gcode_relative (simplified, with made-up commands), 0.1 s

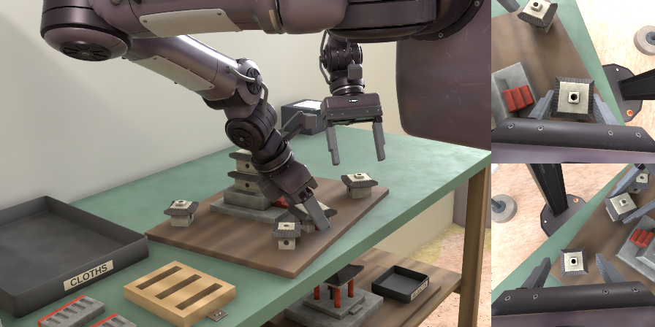R 423 -182 910, -42 26 -87, 54 84 -1, 80. L 382 -3 855, -12 -49 -87, -97 25 0, 64. Base. Camera -252 654 1249, 74 -60 -31, -64 -76 -5

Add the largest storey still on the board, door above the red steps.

T2 G91 G1 X1.5 Y0.1 Z11.3 A0.0 B0.0 C0.5 S58.6
